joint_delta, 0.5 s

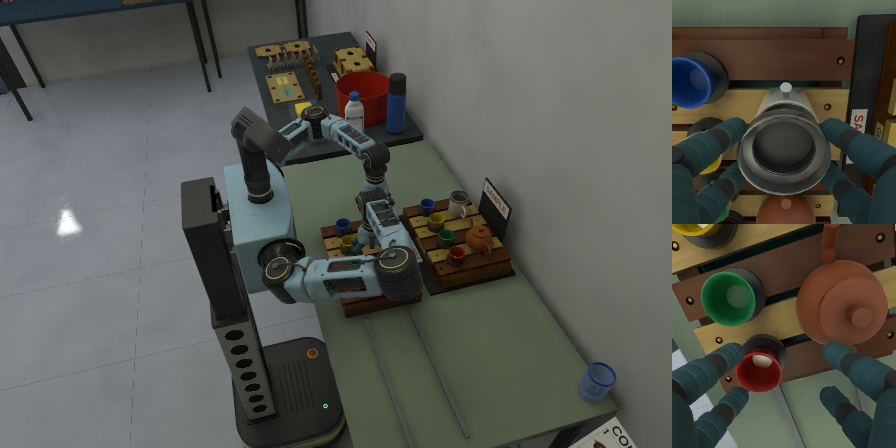R joints 111 32 -104 124 103 -78 106, 343 -60 1004, 0 0 -100, 95 -31 0, 54, tips 18 -35 131, 19 35 131, -19 35 131, -19 -35 131. L joints 91 44 -86 116 -87 94 70, 411 129 1009, 0 0 -100, 100 -4 0, 50, tips 19 33 131, 19 -33 131, -19 -34 131, -19 34 131. Torso joints 711. Base. Camera 46 -969 2072, 15 70 -70, 97 -25 -4

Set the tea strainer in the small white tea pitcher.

R500500500500500500499501t500500500i500500500m500500500r500499500 L491499495497487489498485t500496499i500506499m500504499r500495499 B500500500
